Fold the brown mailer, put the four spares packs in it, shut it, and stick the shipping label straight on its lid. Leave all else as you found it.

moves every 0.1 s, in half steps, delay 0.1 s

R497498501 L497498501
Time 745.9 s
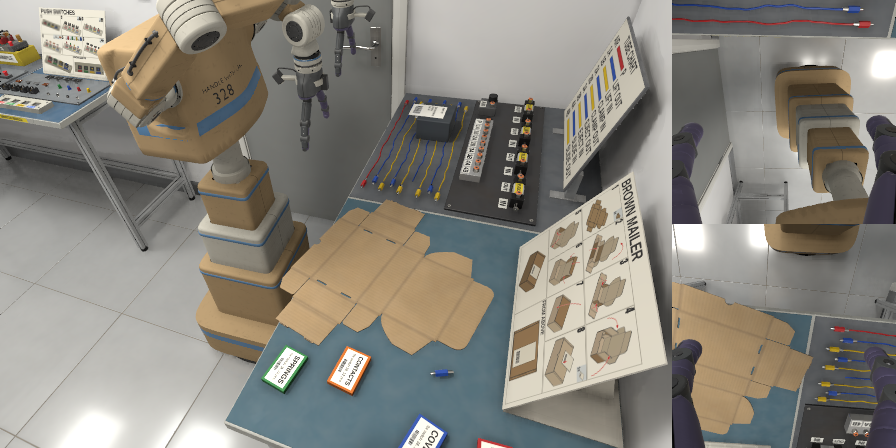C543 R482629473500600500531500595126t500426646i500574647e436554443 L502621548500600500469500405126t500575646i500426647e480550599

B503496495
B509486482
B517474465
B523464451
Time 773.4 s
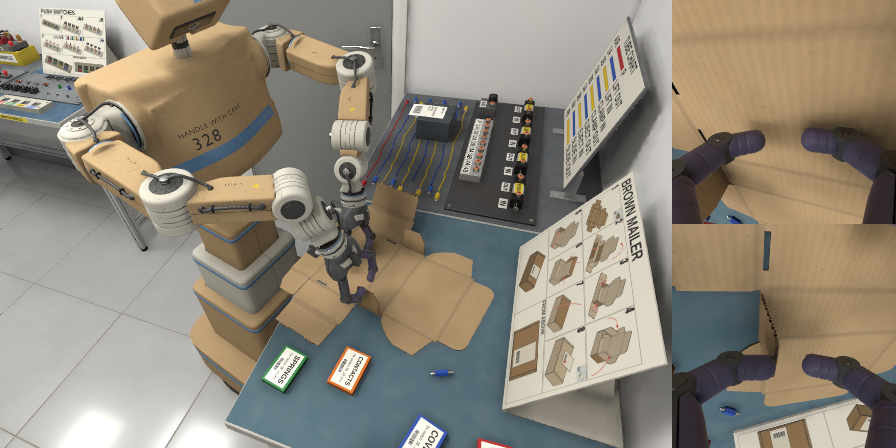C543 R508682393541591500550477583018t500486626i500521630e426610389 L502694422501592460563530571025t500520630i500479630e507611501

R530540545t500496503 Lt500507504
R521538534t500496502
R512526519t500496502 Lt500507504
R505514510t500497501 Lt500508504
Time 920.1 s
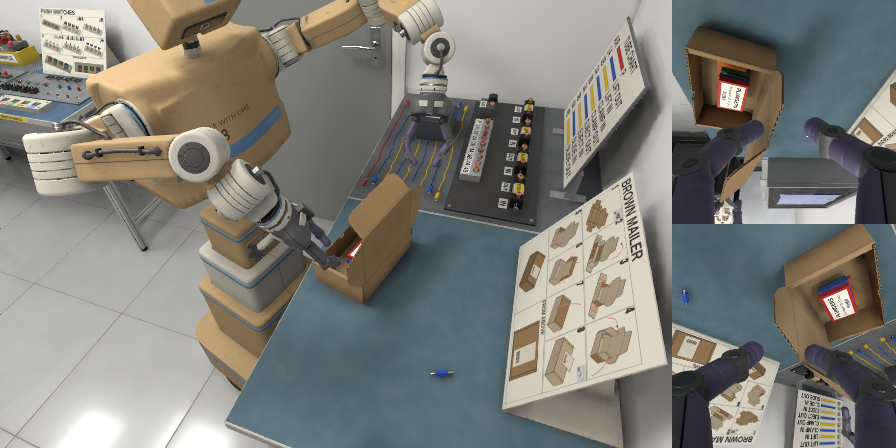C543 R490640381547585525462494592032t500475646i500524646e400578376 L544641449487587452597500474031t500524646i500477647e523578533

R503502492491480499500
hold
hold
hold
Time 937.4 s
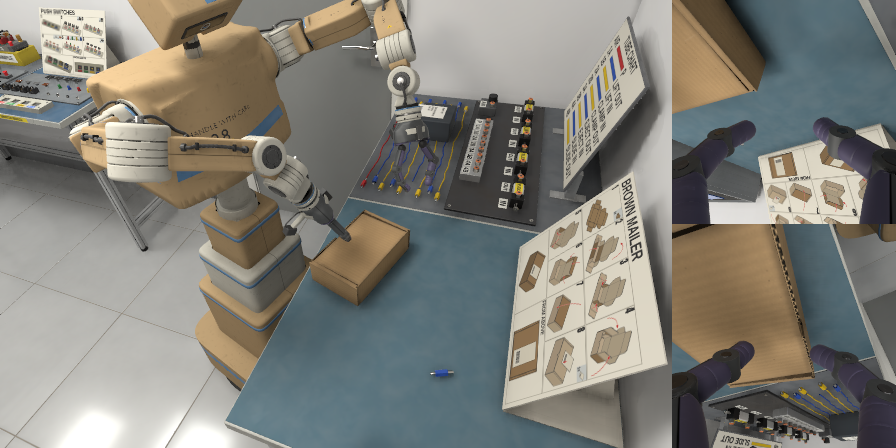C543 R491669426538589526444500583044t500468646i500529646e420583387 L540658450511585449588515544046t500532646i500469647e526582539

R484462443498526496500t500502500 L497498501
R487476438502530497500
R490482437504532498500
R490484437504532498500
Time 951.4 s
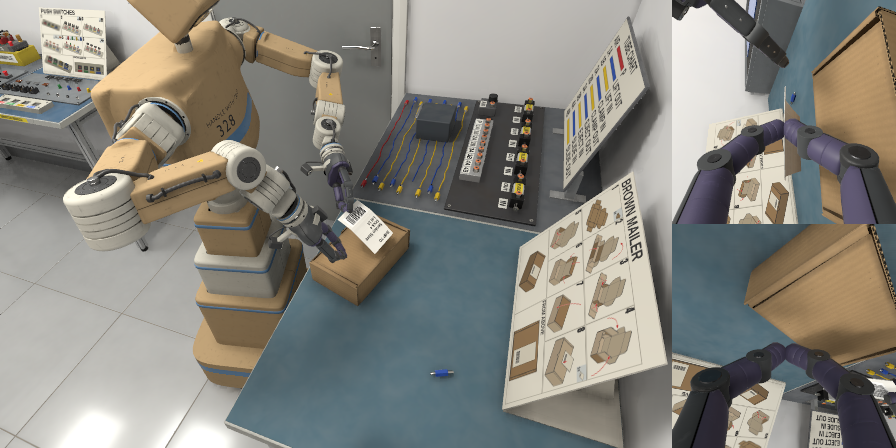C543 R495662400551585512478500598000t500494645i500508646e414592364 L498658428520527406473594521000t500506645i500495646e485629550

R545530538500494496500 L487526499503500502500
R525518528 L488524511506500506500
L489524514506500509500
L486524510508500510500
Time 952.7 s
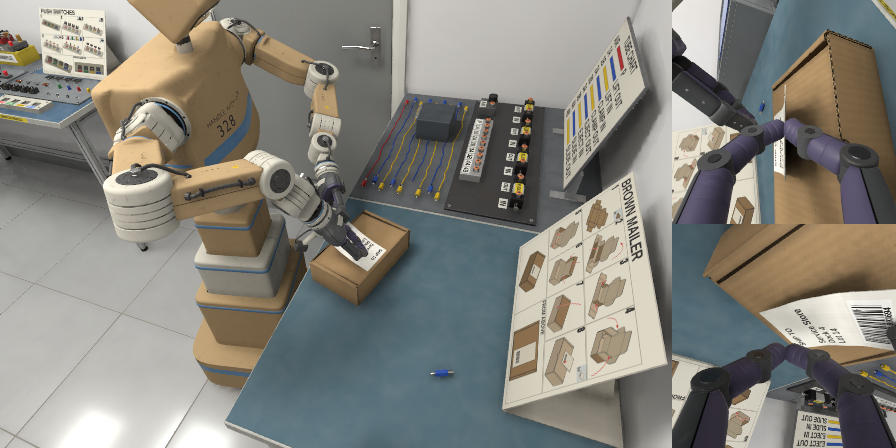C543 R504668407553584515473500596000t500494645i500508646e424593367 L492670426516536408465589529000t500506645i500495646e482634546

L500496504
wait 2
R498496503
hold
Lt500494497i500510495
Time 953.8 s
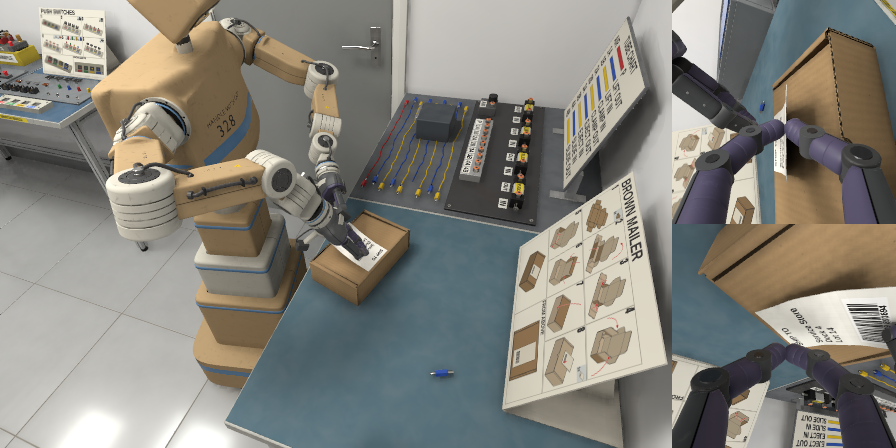C543 R505669408552584515473500596000t500494645i500508646e426593368 L493670426516536408465589529000t500509645i500493646e481634546

R509510515 Lt500511500
R510512514 Lt500507500
R508514510
R505514508
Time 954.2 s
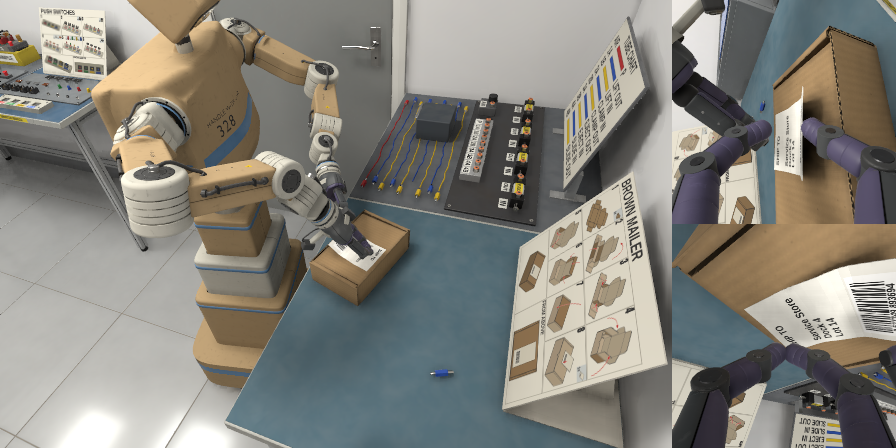C543 R508671411552584515473500596000t500494645i500508646e430593370 L493670426516536408465589529023t500522645i500483646e481634546

R501514506
R498512503 Lt500499501
R498508503 Lt500498501
R496506502 Lt500497501
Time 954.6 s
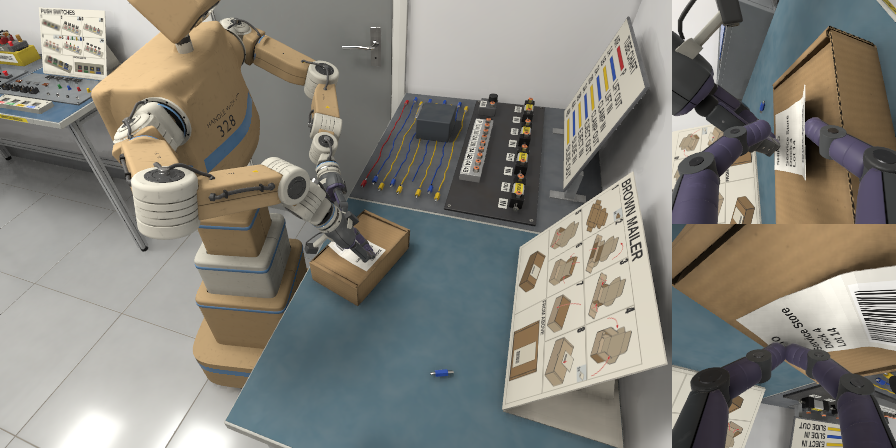C543 R509675412552584515473500596000t500494645i500508646e431595370 L493670426516536408465589529026t500524646i500482646e481634546

R492504505 Lt500497500
R486504510t500507497i500490495 Lt500497500
R480504516t500512494i500483491
R479504515t500513493i500481490
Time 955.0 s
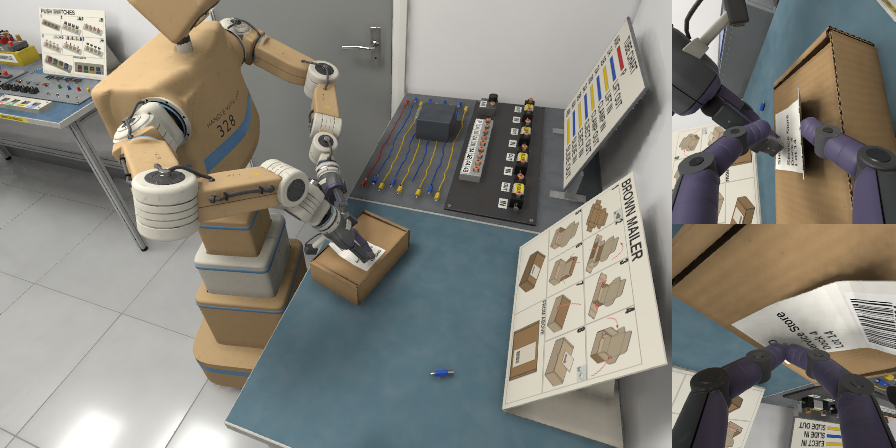C543 R508676412553583515473500596000t500494645i500507646e431596370 L493670426516536408465589529022t500520646i500482646e481634546

R481504514501498503500t500511494i500482491 L496496502
R485504512t500505497i500492496 L498496503
R486504510t500500499i500500499 L497496505t500500499i500495502
R487504509t500500499 L497498505i500493503
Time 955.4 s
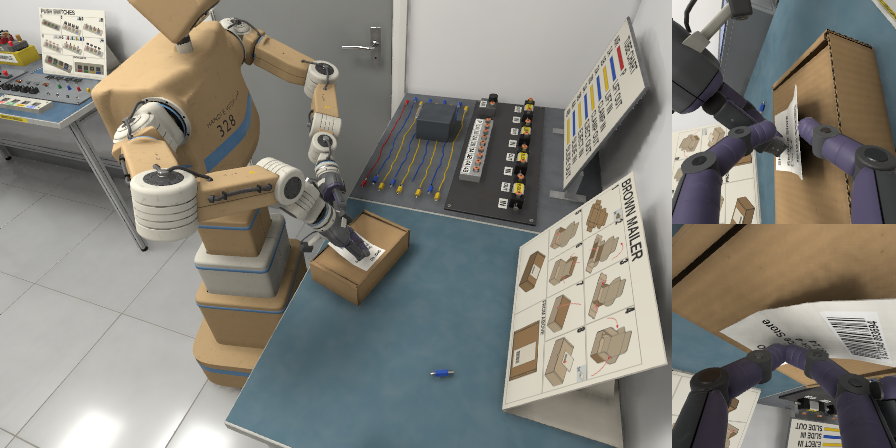C543 R506676414553584515472500596000t500494645i500506645e431596370 L492670426516536408465589529016t500519647i500487645e482634546

R487502509 L494496506i500492503
R489502510t500506498i500492496 L493496507i500490504
R490502508t500511495i500484492 L495494508i500489504e503494502
R491502506t500513495i500483491 L492494509i500489504e502494504
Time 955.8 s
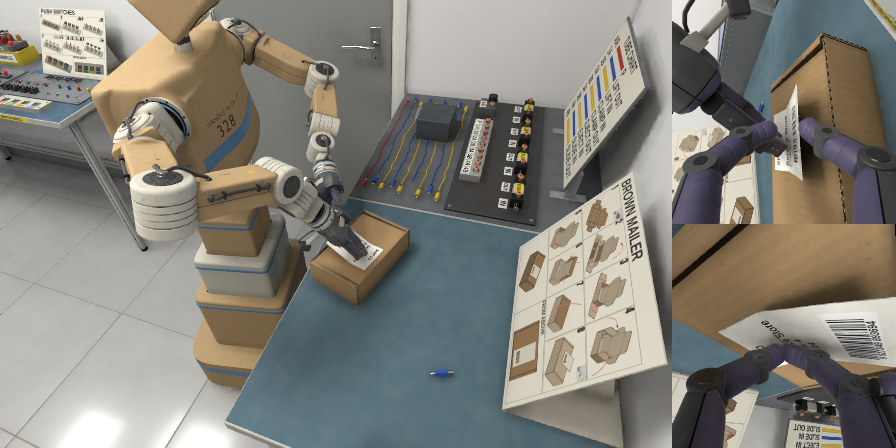C543 R505677415552584515472500596000t500494644i500507645e431596370 L491671427516536408465589529016t500519646i500487645e482634547

R492502505i500482491 L493494507i500489503e501498506
Rt500512495 Lt500499500i500489502e500500500
Rt500499502i500499502
Rt500496502i500502501 Li500490502
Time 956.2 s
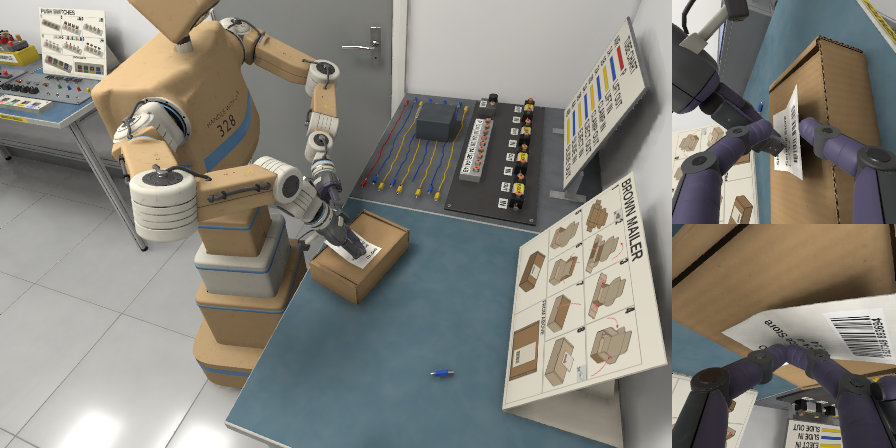C543 R504677415552584515472499596000t500496644i500507645e431596370 L490671428516536408465589529020t500520646i500483647e482634548

Rt500502499i500493497 L498494503
R496504502t500510495i500484492
R497504501t500513494i500479489
R500504500
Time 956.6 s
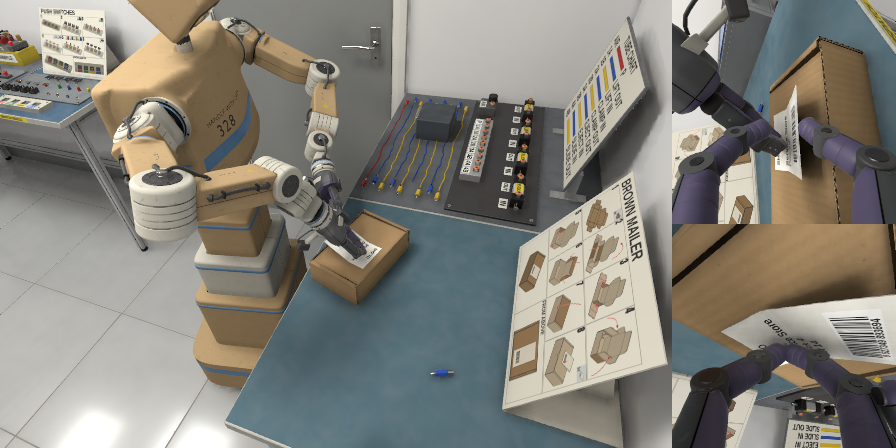C543 R504676416552584516472499596000t500495645i500507646e430596370 L490670428516536408465589529021t500519646i500482647e482634548

R503502499
R504502498 Li500494501
R504502498 Li500496501
R504502498 Li500499500
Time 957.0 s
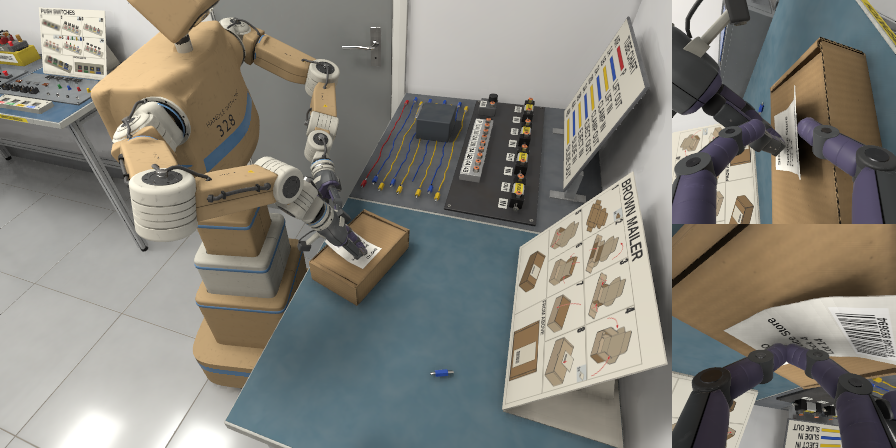C543 R505676415552584516472499596000t500496645i500507646e431596370 L490670428516536408465589529026t500519646i500476648e482634548

R505502496 Li500503499
Li500506498
Li500506498
Li500504499
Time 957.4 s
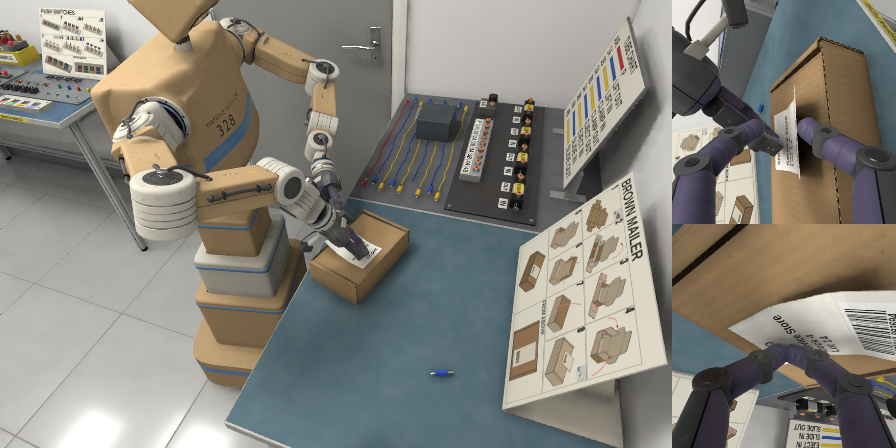C543 R506676414552584516472500596000t500496645i500507646e431596370 L490670428516536408465589529025t500519646i500478647e482634548

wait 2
R500504500
R500506500
L498498503
L495498504
L494498506
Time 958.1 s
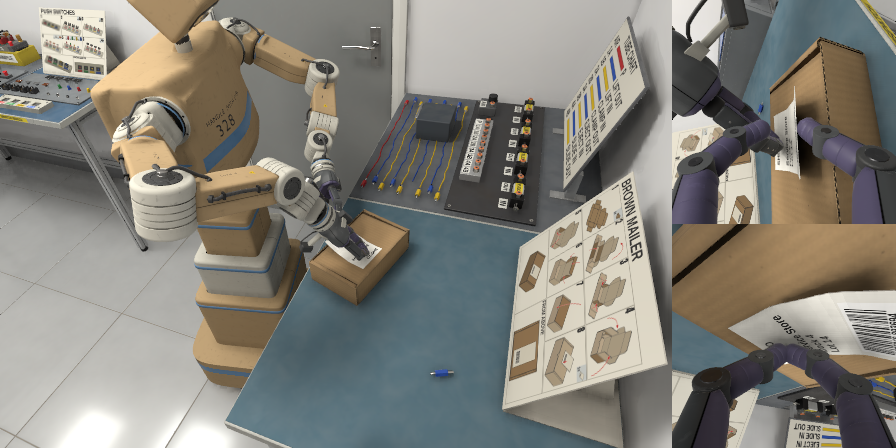C543 R506676414552584516472500596000t500496645i500507646e431596370 L490670428516536408465589529021t500519646i500481646e482634548

L494498506
L493496507
L492496509
L492498509
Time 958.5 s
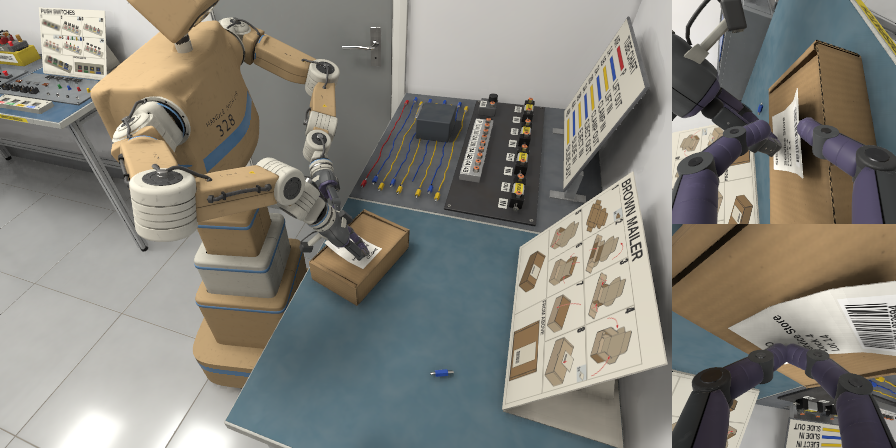C543 R506676414552584516472500596000t500496645i500507646e431596370 L489670429516536408465589529021t500519646i500482646e482634549

L490498508
L487498509
L488498511
L492496509
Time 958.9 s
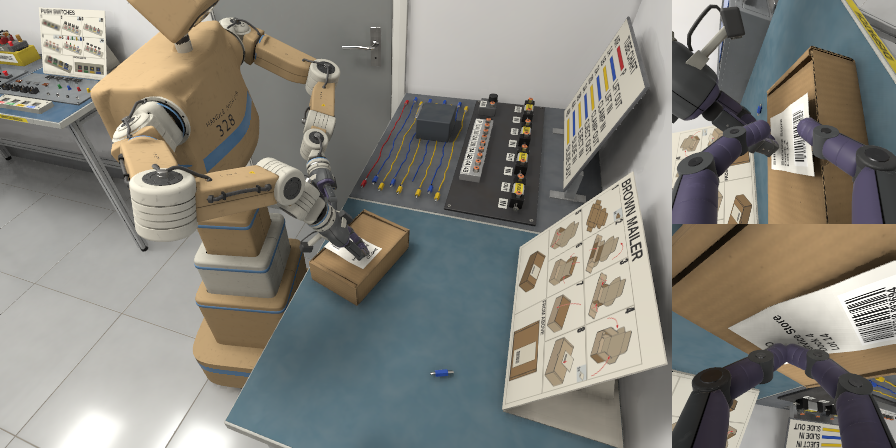C543 R506676414552584516472500596000t500496645i500507646e431596370 L487670431516536408465589529021t500519646i500482646e483635551

hold
hold
hold
R496504502t500519489i500470481 L521478530500508507500
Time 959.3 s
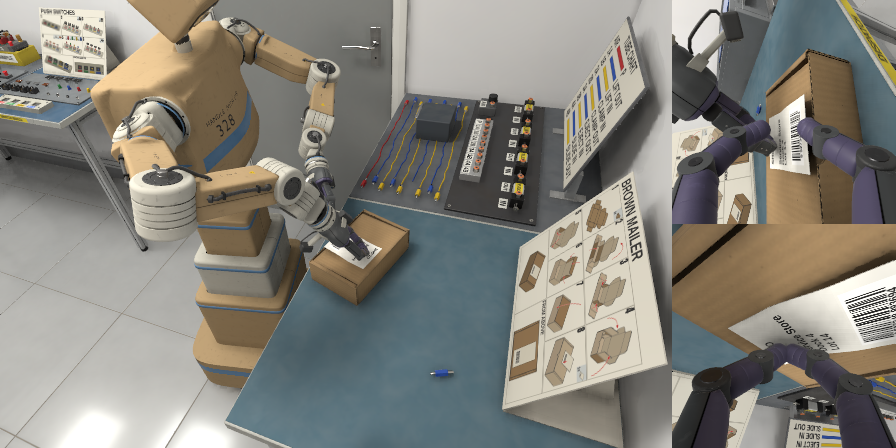C543 R506676414552584516472500596000t500496645i500507646e431596370 L486670431516536408465589529021t500519646i500482646e483635552

R491504504500502500500t500525483i500461471 L545458559500516514500e532456561
R486502508t500526483 L561454567498520518500e530450564
R480502513i500461471 L570458561498522518500
R478502517 L573462556498522518500
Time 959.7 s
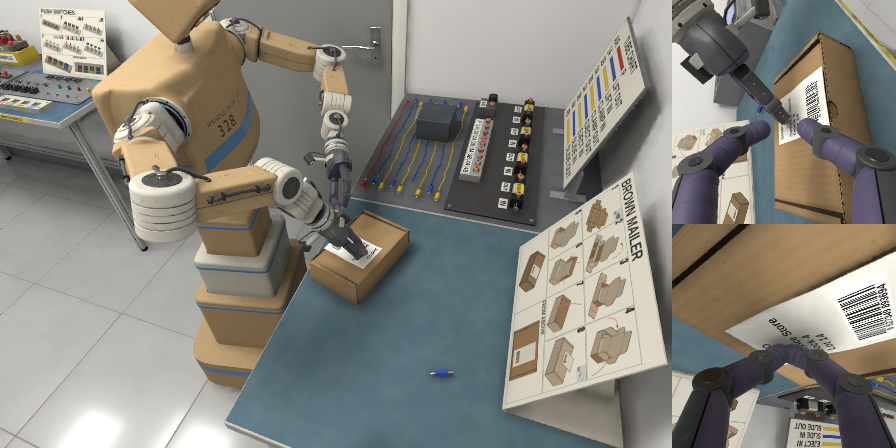C543 R504677415553584515473500596000t500497644i500506646e430596370 L496663442502536407459585532021t500519646i500482646e488628562

R474502519499500502500 L574464554497520519500
R473504521 L579466555497520519500
R471504524 L572466550497520517500
R470504526 L542478531498512511500
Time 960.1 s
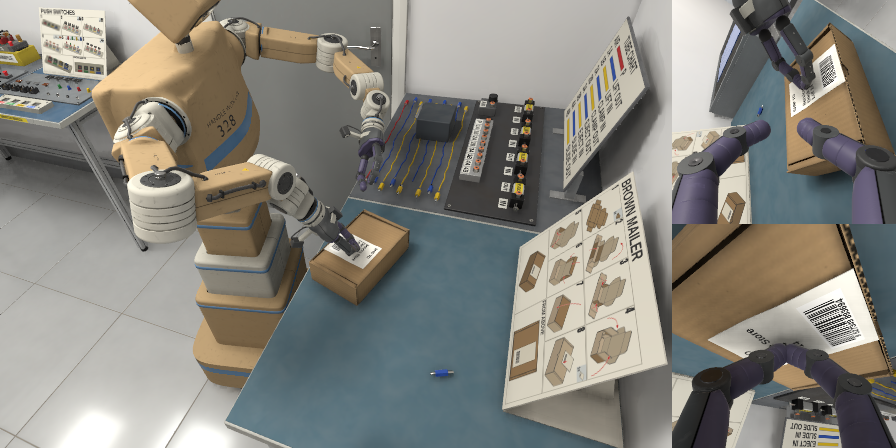C543 R500677418553583515473500596000t500496644i500506645e430596369 L513656453483534407453580538021t500519646i500482646e490621566

R468504525 L511490512
R468504525
R470504526
R471502524
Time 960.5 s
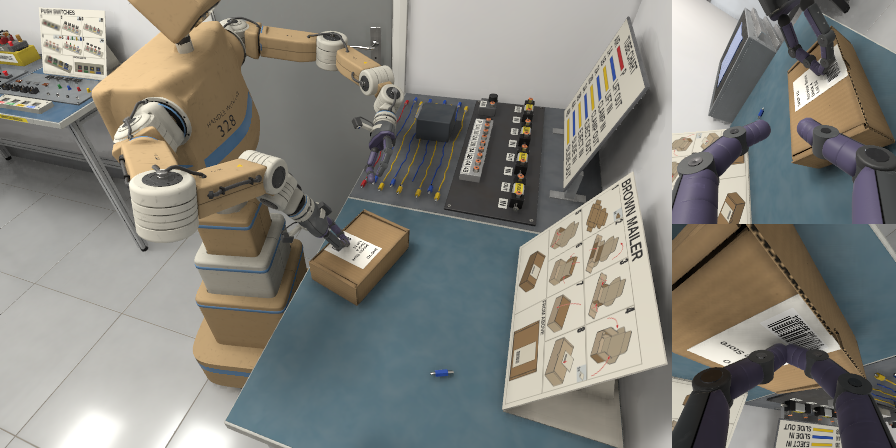C543 R494677423553583515473500596000t500496644i500506646e430596370 L516654456479533408452578539021t500519646i500482646e490619564

R475502520 L498498503
R484502514
R491498506
R496484502
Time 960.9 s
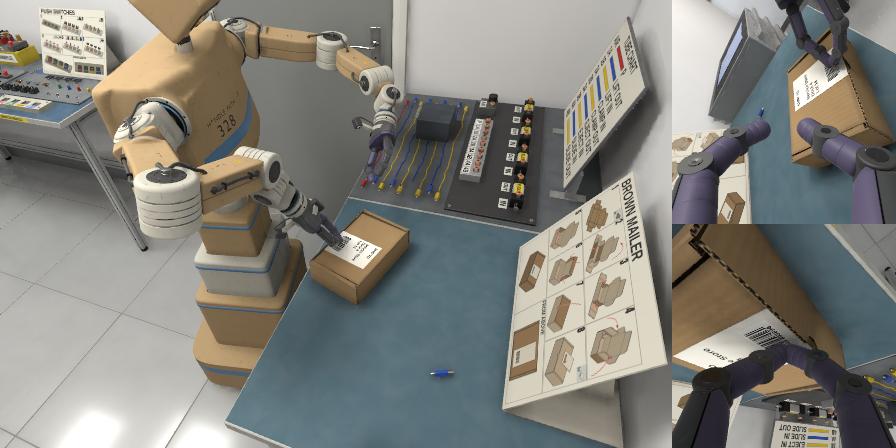C543 R491677426553584515473500596000t500496644i500506646e432596371 L516654456479533408452579539021t500519646i500482646e490619564

R499464497
R495438482t500523485i500464474
R486422465t500525483i500461471e444468481
R478428446e423484472
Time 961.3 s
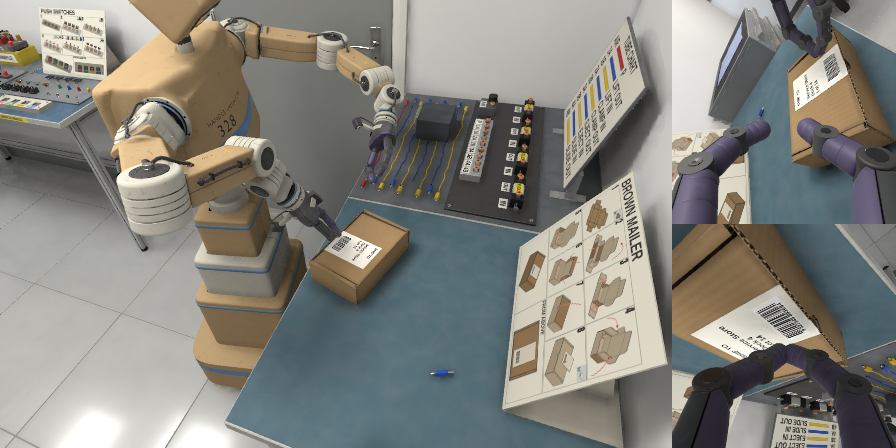C543 R490668423552584515473500596000t500496644i500506646e428592369 L516654456479533408452579539021t500519646i500482646e490619564

R468442430
R462454422
R462458419
R462462419t500520487i500467478
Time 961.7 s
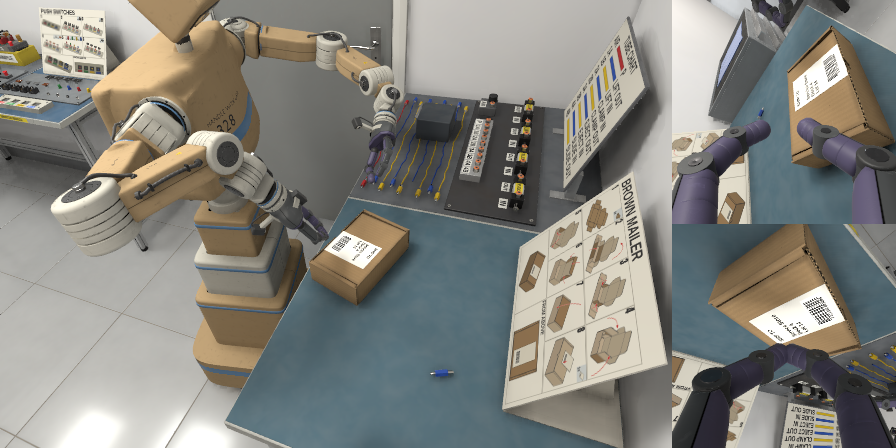C543 R483657408553584515473500596000t500497644i500506646e409594363 L516654456479533408452579539021t500519646i500482646e490619563

R463464424t500514491i500476485
R475476453t500507496i500485492
R491490485t500501499i500495497
Rt500498500i500499499
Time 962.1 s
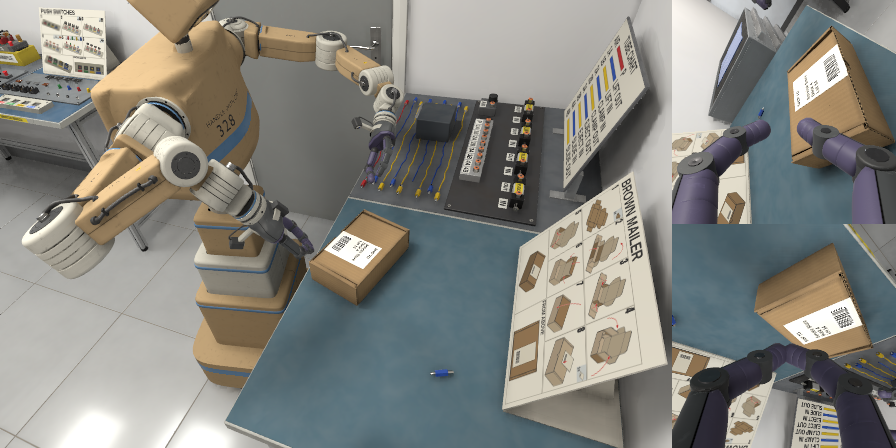C543 R477651395553584516473499596000t500495644i500506646e395603361 L516654456479533408452579539021t500519646i500482646e490619564

Ri500499499
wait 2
Rt500505497i500492496
Rt500516491i500476486 L495496504
Rt500519489i500472482
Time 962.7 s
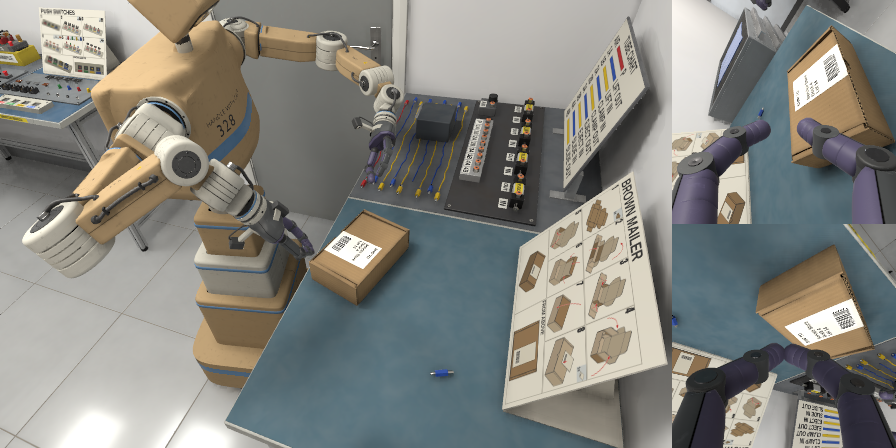C543 R477651395552584515473500596000t500493644i500507645e395602361 L516654456479533408452579539021t500519646i500482646e490619564

Rt500512493i500482489 L496498502
Rt500504498i500491496
Rt500497501i500501501
R494490506t500495501i500504501 L493490507t500512500i500488500
R485480512t500487501i500513502 L485480512
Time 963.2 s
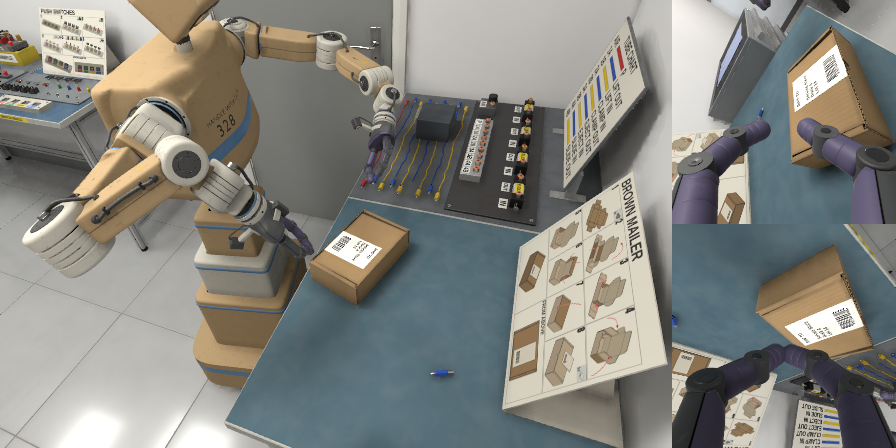C543 R477651395552584515473500596000t500493644i500506645e395602361 L516654456479533408452579539021t500519646i500482646e490619564

R480472516t500479502i500521502 L482472517
R480470516t500480501i500521501 L479470518
R479470518t500488500 L479470518t500501500
R482470517t500496500i500506500 L480472516
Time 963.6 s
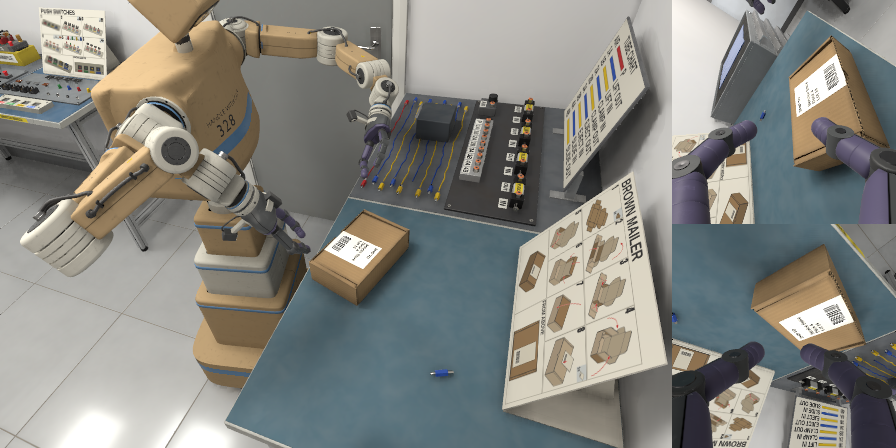C543 R474647397553584515473500596035t500473646i500524647e394602361 L513650458479533408452579539044t500530646i500470646e491617570

R485476512i500501500 L484476514498502499500
Rt500501501 L490486508
R497496505
Rt500502500
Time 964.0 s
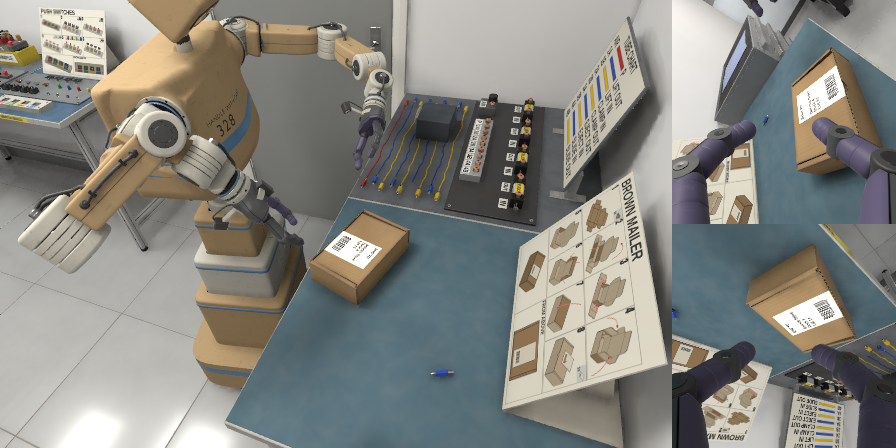C543 R471642399552584515473500596044t500469646i500530647e394600361 L510645461479532408452579539045t500531646i500470646e491616574

Ri500499500
L498498503
Rt500501500i500498499
L500500504
hold
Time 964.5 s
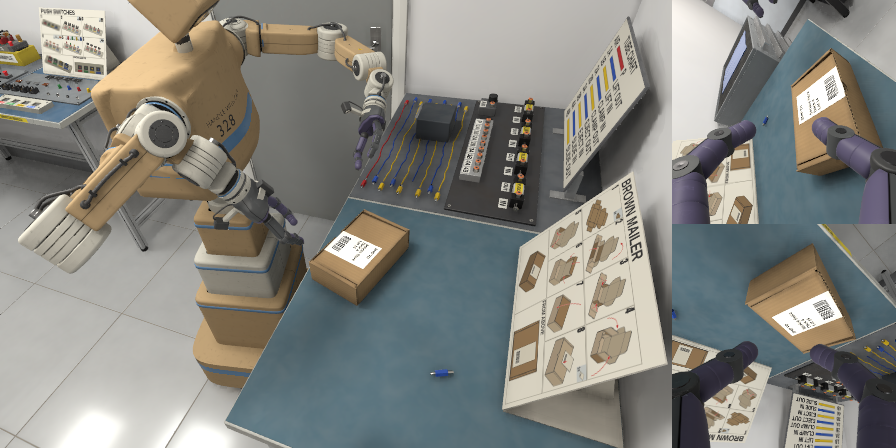C543 R471642399552584515473500596041t500471646i500528647e394600361 L510646461479532408452579539045t500531646i500470646e491616574

hold
hold
hold
hold
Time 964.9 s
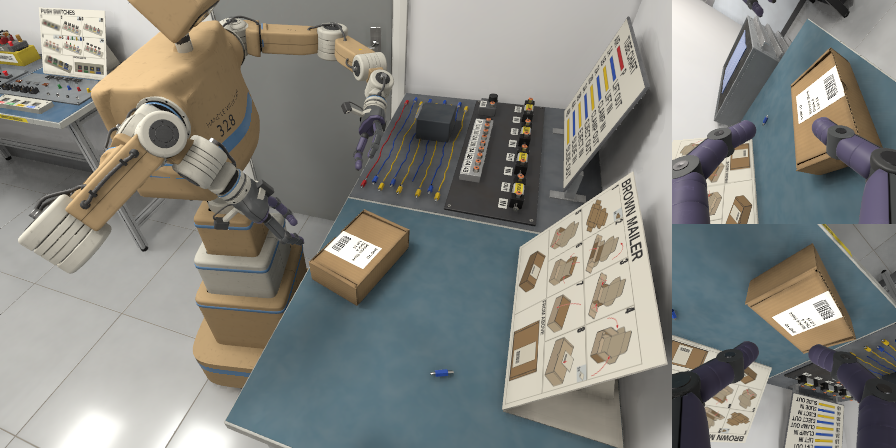C543 R471642399552584515473500596040t500471646i500527646e394600361 L510646461479532408452579539045t500531646i500470646e491616574

hold
hold
hold
hold
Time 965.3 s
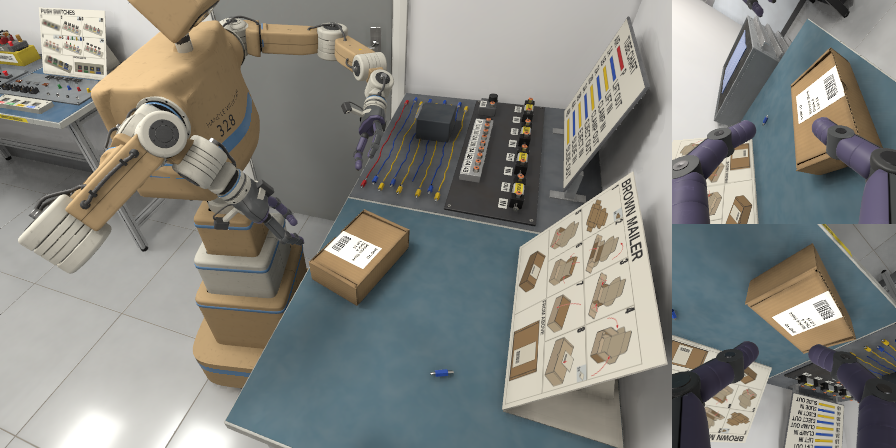C543 R471642399552584515473500596040t500471646i500527646e394600361 L510646461479532408452579539045t500531646i500470646e491616574

done
